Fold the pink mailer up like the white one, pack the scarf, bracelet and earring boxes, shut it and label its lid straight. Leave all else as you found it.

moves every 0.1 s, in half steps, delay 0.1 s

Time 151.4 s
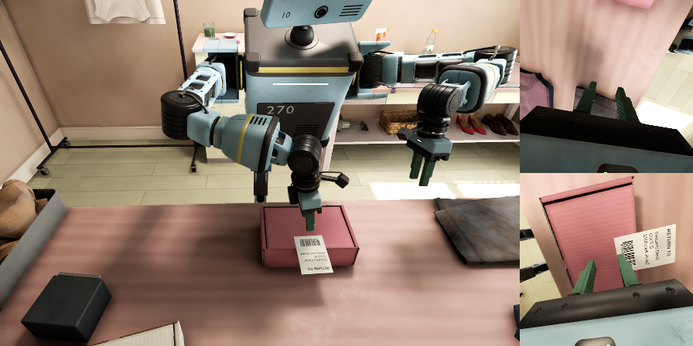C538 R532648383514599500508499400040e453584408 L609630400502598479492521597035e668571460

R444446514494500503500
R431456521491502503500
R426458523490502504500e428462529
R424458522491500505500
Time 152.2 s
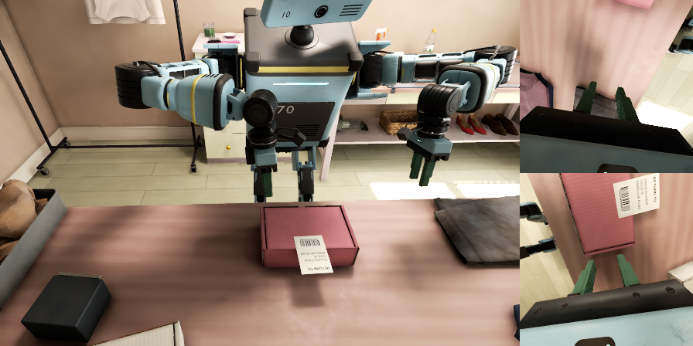C538 R503629391509599488507487401040e425572420 L609630400502598479492521597035e668571460

R480488505
R493496501499500501500
hold
R500500500
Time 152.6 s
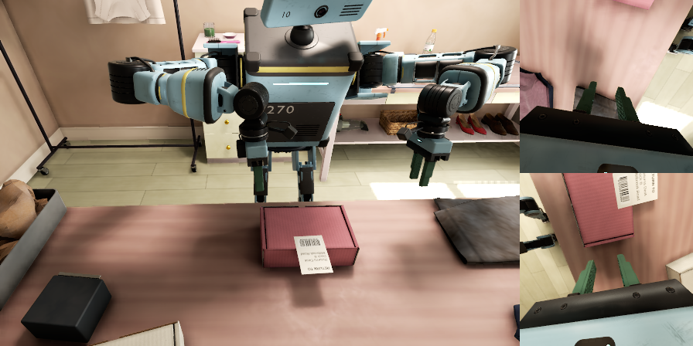C538 R500627392508599487507486401040e423571422 L609630400502598479492521597035e668571460

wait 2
R505516514504500502493 L486506488501512499497
R512534530506502503479 L468512475504528499493
R518552546508502506500 L452518460506544497500
R522564559511504506487e526514481 L441522451506554495494
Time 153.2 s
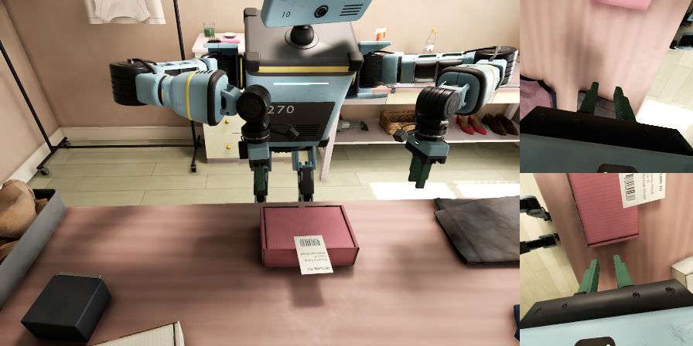C538 R502632396506599489507489401019e425574420 L604631396500598481507519598028e663570453

R524572563514504506500 L435524448506560495500
R521572560513504507495 L434524447506562495495e439496429
R518572546510502505500 L434524444506560495500
R512570527 L435526446506560495495
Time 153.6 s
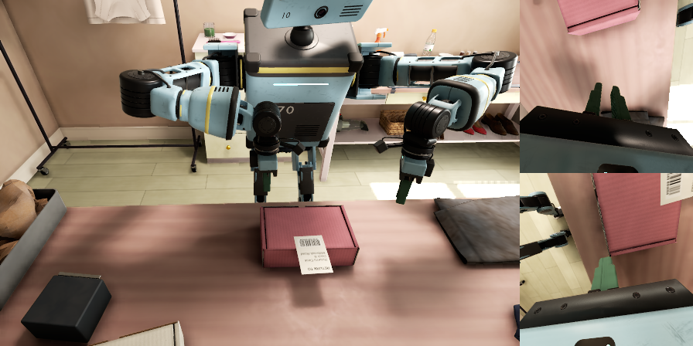C538 R507648409501600498504498400000e432580415 L590637384497599487550513586017e650570437

R505572511503500500500 L434526447506562495500
R500568500 L437524447504562493496
R500558497 L435524446506562495500
R500540497 L437524447504560496493
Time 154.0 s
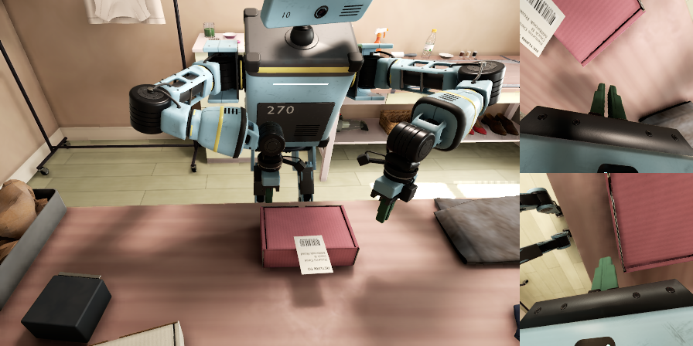C538 R508663412500600500504500400000e434589414 L576642373497600494584506554007e633575424

R500520497 L438526449504562496500
L441528451506560495500
R500500500 L453540462503546494500
L470550476500528497500
